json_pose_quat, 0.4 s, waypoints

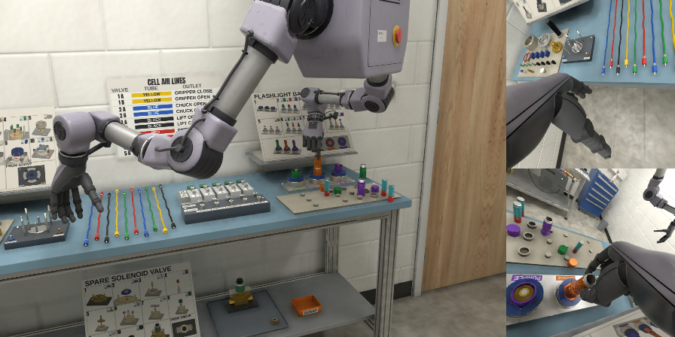R 351 -467 986, 0 0 -100, -40 92 0, 13, tips 15 27 125, 22 67 125, 5 43 74, -11 40 66, -27 38 59. L 492 451 1021, -37 -5 -93, -93 -7 37, 96, tips 15 12 123, 26 -105 124, 5 -106 125, -16 -106 122, -40 -102 103. Base. Camera -441 945 1402, 60 -75 -28, -79 -61 -3
{"right": {"position": [0.351, -0.467, 0.986], "rotation": [0.001, 0.203, -0.979, -0.001], "gripper": 0.013, "thumb": [0.015, 0.027, 0.125], "index": [0.022, 0.067, 0.125], "middle": [0.005, 0.043, 0.074], "ring": [-0.011, 0.040, 0.066], "little": [-0.027, 0.038, 0.059]}, "left": {"position": [0.492, 0.451, 1.021], "rotation": [0.144, 0.723, -0.665, -0.121], "gripper": 0.096, "thumb": [0.015, 0.012, 0.123], "index": [0.026, -0.105, 0.124], "middle": [0.005, -0.106, 0.125], "ring": [-0.016, -0.106, 0.122], "little": [-0.040, -0.102, 0.103]}, "base": [0.000, 0.000, 0.000]}

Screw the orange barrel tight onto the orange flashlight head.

{"right": {"rotation": [0.001, 0.134, -0.991, -0.001], "gripper": 0.000, "thumb": [0.016, 0.035, 0.123], "index": [0.022, 0.060, 0.124], "middle": [0.005, 0.043, 0.072], "ring": [-0.011, 0.040, 0.064], "little": [-0.027, 0.037, 0.058]}}
